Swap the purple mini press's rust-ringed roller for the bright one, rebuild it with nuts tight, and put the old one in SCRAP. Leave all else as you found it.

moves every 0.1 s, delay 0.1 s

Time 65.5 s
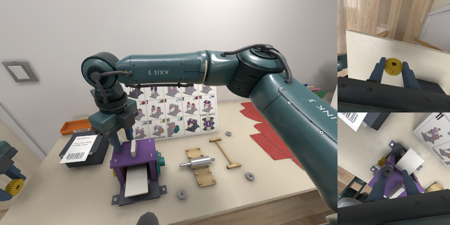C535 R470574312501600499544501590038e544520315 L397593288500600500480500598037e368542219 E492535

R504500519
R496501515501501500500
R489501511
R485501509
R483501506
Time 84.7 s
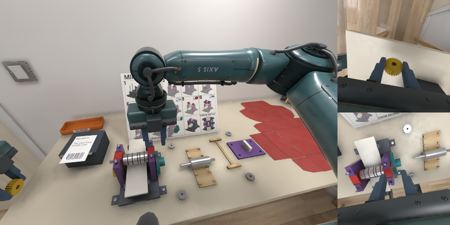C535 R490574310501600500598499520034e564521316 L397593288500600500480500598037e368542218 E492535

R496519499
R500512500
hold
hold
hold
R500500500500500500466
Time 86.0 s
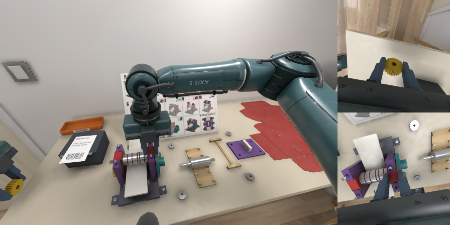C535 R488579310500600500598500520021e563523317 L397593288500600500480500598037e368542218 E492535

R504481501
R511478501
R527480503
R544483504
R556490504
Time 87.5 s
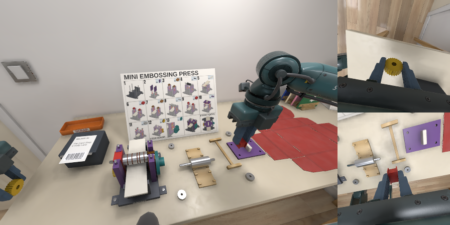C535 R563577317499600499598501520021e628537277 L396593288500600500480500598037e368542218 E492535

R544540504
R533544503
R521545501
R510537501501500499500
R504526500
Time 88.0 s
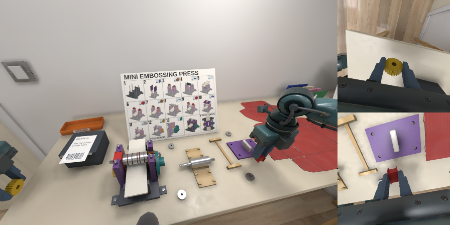C535 R581599319500600499598501520021e633543264 L396593288500600500480500598037e368542218 E492535

R501514500
R500505500
hold
hold
R500502500500500500513
hold
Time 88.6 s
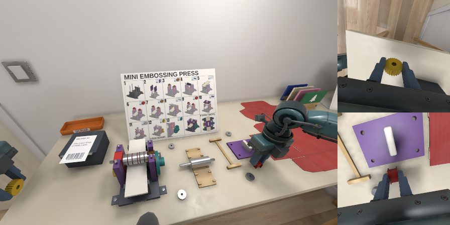C535 R582604319500600500598500520021e633544264 L397593288500600500480500598037e368542218 E492535

hold
hold
R499493500
R498482500
R490469500
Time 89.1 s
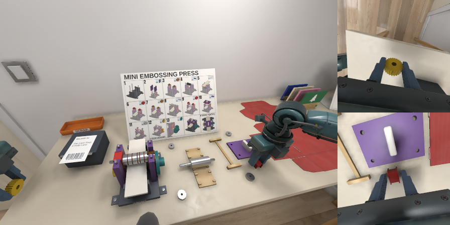C535 R582602319500600500598500520034e633543264 L396593288500600500480500598037e368542218 E492535

R479459499
R466458497e490489526
R455465495e485485536
R447471495e479482543
R444478495
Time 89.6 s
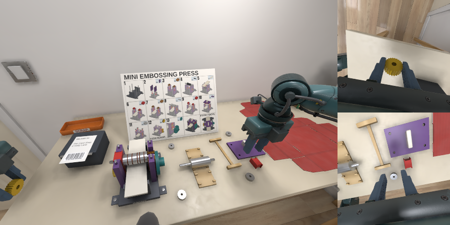C535 R568584317500600500598500521034e629539275 L396593288500600500480500598037e368542218 E492535

R442482494499500501500
R441485494
R441487494
R440489494e452480538
R440491494e449481533
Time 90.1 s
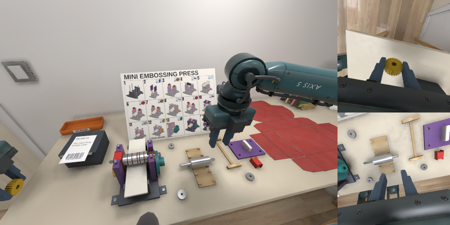C535 R533573313501600499598499520034e603527303 L396593288500600500480500598037e368542218 E492535

R441493494e446485528
R440495494e444489524
R439496494e442488518
R440497494500500501500e442491513
R440498494
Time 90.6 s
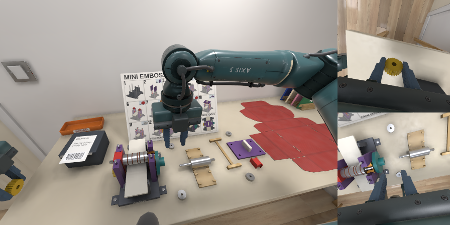C535 R499570309501600500598499520034e570520315 L397593288500600500480500598037e368542218 E492535

R441501494
R440503494
R448507495
R464513497
R479518500
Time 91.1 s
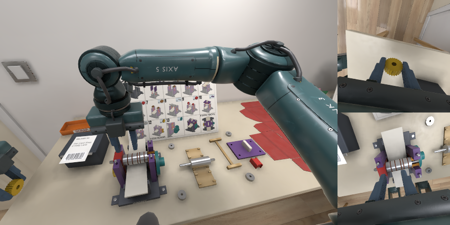C535 R469572305501600500598499520034e542520314 L397593288500600500480500598037e368542218 E492535

R492520501
R499516501
R501508500
hold
hold
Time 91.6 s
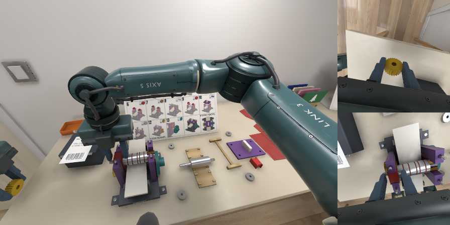C535 R465579305500600500598500520034e540523315 L396593288500600500480500598037e368542218 E492535

hold
R500500500500500500466
hold
hold
hold
hold
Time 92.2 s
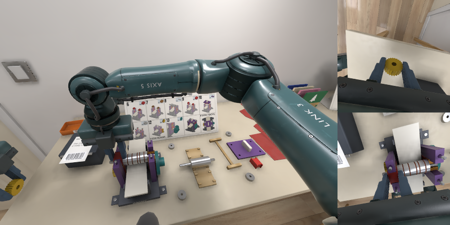C535 R465579305500600500598500520021e540523315 L397593288500600500480500598037e368542218 E492535

hold
R500495500
R500487501
R503479501
R508474500
R522473500
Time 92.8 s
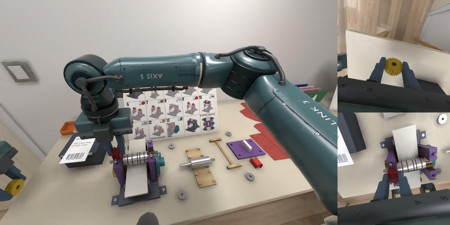C535 R466572305500600500598500520021e541521314 L397593288500600500480500598037e368542218 E492535

R540474500
R555478500
R561486500
R562492500
R563496500
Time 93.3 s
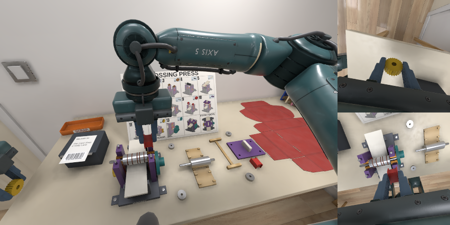C535 R492561306499600500598500520021e563516314 L396593288500600500480500598037e368542218 E492535

R564499499
R565502499
R563505500
R563508500e559516467
R563511500
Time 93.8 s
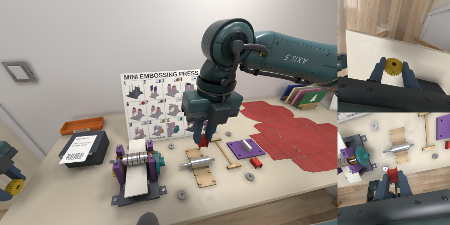C535 R527562306499600500598501520021e597522306 L396593288500600500480500598037e368542218 E492535

R562513499500500499500
R561517499
R561521500
R559527500
R554532500500500499500
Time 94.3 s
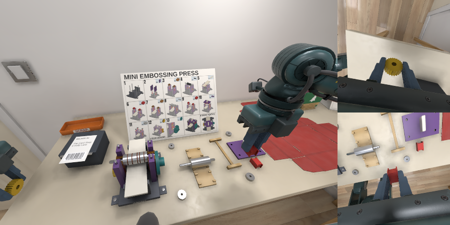C535 R560571306499600499598501520021e625535281 L396593288500600500480500598037e368542218 E492535

R549538500
R543545499
R533547499
R520546500
R509538500
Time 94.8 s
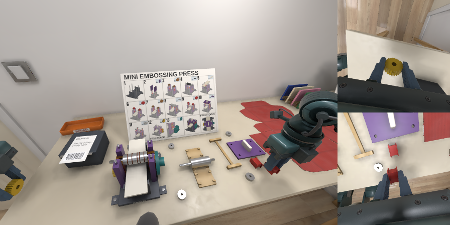C535 R583596306500600499598501520021e635543252 L396593288500600500480500598037e368542218 E492535

R503527500
R501515500
R500506500
R500501500500500499500
hold
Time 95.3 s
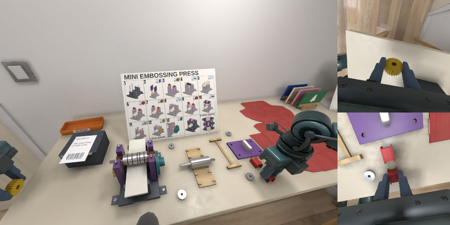C535 R584604306500600500598500520021e636543252 L397593288500600500480500598037e368542218 E492535

hold
R500501500500500500523
hold
R500501500
hold
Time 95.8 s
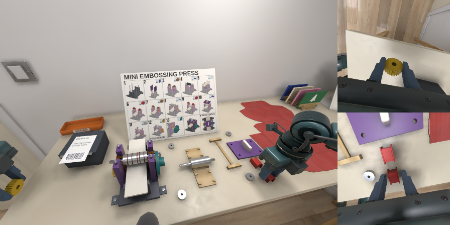C535 R584604306500600500598500520039e636543252 L396593288500600500480500598037e368542218 E492535

hold
hold
R499493500500499500500
R498482500500497500500
R491469500500492500500
R481458501500485500500
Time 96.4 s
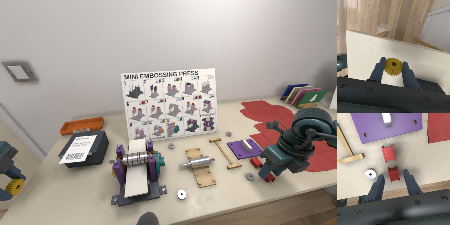C535 R584599306500600500597500524044e635543253 L396593288500600500480500598037e368542218 E492535

R468457501500480500500
R456463502499478500500e488491546
R448470502499477500500e481485557
R444475502500476500500e474481559
R442481501500477501500e467481557
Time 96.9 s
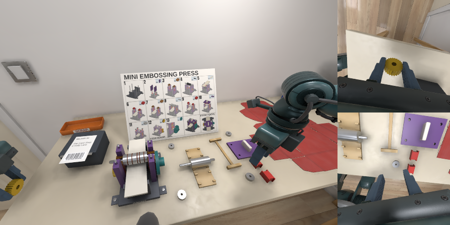C535 R562579307501600500580499560044e627537279 L397593288500600500480500598037e368542218 E492535

R440485501499477501500e460481556
R440488501499478501500
R439490502500478501500
R439493502500477501500
R440495501500477501500
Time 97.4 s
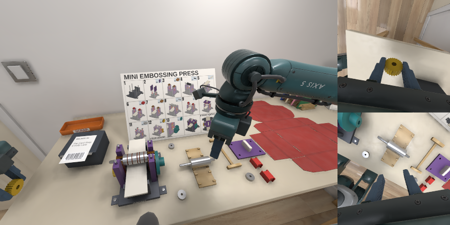C535 R532571307501600500551500586044e606529302 L397593288500600500480500598037e368542218 E492535

R438496501500477501500
R438498502500477501500e439492522
R440501502501477501500
R439503502501477501500
R443507502500479501500
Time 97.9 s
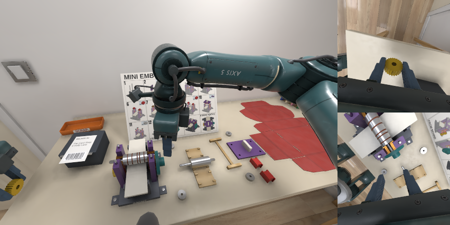C535 R495570307501600500504500600044e565525317 L396593288500600500480500598037e368542218 E492535

R451512502500481501500
R466519502501486501500
R485525502
R498526502500499500500
R501524501
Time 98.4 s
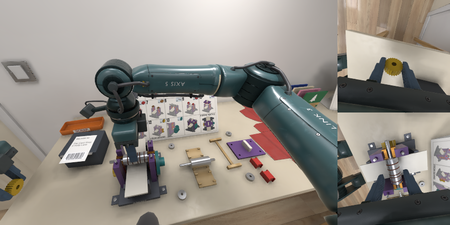C535 R477579307501600500480500598044e551531318 L397593288500600500480500598037e368542218 E492535

R501517500
R500508500
hold
hold
R500500500500500501460
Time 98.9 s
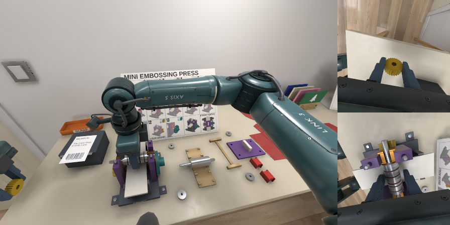C535 R477585307501600500480500598044e551533319 L396593288500600500480500598037e368542218 E492535

R501500500500500501460
R501500500500500500462
hold
R500498500
R500490500
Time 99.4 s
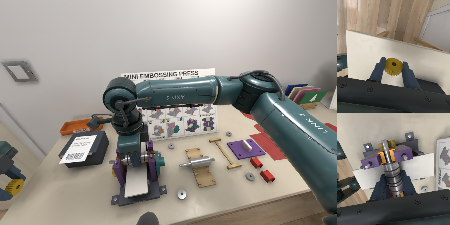C535 R477585307500600500480500598031e551534319 L397593288500600500480500598037e368542218 E492535

R500479500
R500473500
R502470501
R514472506
R528477512
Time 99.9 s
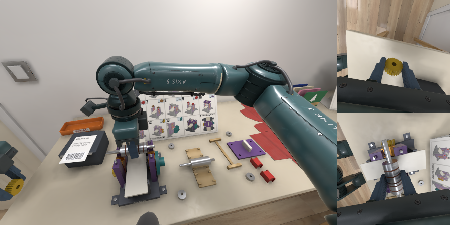C535 R480572309500600500480500598031e554527318 L397593288500600500480500598037e368542218 E492535

R542487518
R552494522
R556503522
R555509522500499499500
R553517521
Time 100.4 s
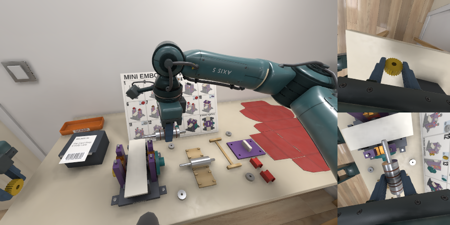C535 R507571320500600500479500598031e580530315 L396593288500600500480500598037e368542218 E492535

R550524520e546515484
R543533517e538516484
R533538513
R520534508
R508524503501500500500
